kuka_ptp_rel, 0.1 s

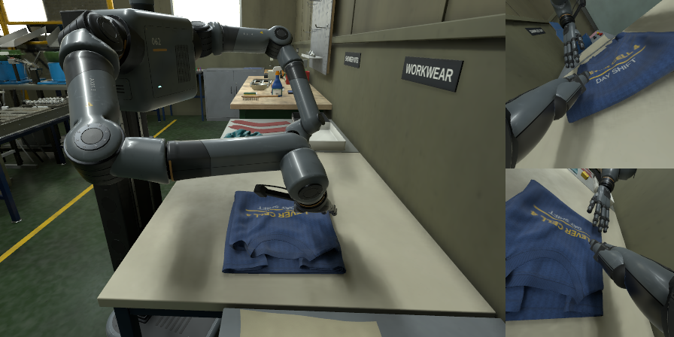R joints 30 44 -36 89 80 -67 -60, 571 -180 858, 7 -4 -100, 9 100 -3, 28, tips 58 103 74, 33 143 96, 6 153 102, -22 144 97. L joints 80 54 -119 90 -145 -13 -131, 499 108 820, 9 -18 -98, -44 87 -20, 28, tips 58 -103 74, 33 -143 96, 6 -153 101, -22 -145 97. Torso joints 731. Base. Camera 639 -751 1268, -31 87 -39, 94 34 -1

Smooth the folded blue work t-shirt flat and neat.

R: PTP_REL {A1 -2.32, A2 -0.06, A3 0.26, A4 2.29, A5 -1.19, A6 2.44, A7 2.17}
R: GRIP(28.2)
L: PTP_REL {A1 0.01, A2 -0.04, A3 -0.03, A4 -0.07, A5 -0.01, A6 -0.05, A7 0.05}
L: GRIP(28.0)
